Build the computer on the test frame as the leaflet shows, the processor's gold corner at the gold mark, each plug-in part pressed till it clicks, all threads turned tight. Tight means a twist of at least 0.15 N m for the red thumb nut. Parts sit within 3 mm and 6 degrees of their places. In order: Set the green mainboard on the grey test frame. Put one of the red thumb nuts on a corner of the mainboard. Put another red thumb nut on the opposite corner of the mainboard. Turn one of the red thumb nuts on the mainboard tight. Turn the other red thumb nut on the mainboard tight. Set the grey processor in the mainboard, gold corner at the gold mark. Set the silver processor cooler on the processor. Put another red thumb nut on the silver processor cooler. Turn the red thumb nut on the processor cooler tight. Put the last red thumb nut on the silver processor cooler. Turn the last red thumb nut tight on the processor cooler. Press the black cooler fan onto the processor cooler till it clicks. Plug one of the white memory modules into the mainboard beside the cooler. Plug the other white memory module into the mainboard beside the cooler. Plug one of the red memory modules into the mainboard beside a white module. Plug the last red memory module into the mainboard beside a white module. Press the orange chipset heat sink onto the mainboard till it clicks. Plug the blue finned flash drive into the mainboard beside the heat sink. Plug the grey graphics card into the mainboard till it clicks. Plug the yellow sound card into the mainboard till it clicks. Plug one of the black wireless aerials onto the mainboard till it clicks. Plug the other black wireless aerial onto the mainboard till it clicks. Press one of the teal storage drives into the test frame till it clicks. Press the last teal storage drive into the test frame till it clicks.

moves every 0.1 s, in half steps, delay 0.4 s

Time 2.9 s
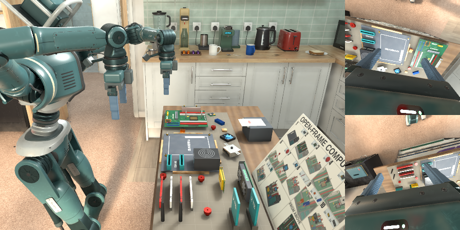C525 R464585443499600500502500600110e402529402 L498601537499600500502500600110e459553600

hold
B505500500
B516500500
B531499501
B544499501
B553499501
B556499501
B554499501
B548499501
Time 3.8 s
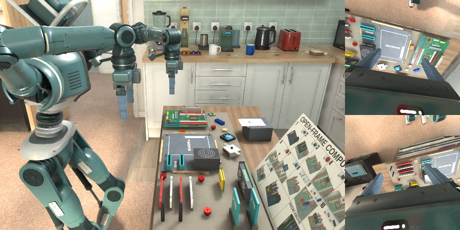C525 R473584443499600500502500600110e409529402 L506601537499600500502500600110e466553600

B537500501
B523500501
B508500500
hold
hold
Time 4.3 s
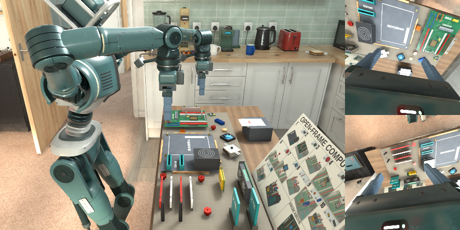C525 R503585442499600500502500600110e439529401 L536601536499600500501500600110e495553599

hold
hold
hold
hold
R500502500 L500502500
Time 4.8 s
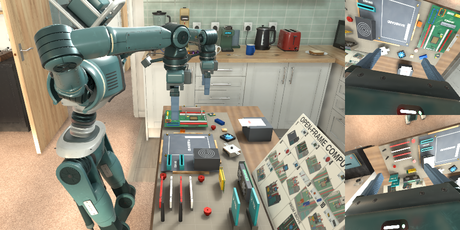C525 R506585442499600500502500600110e444529401 L539601536499600500501500600110e501553599

R500512500e500512500 L500512500e500512500
R500528500e500528500 L500528500e500528500
R500540500e500540500 L500542500e500540500
R500548500e502544499 L500548500e500544500
R500552500e502544499 L500550500e501546502
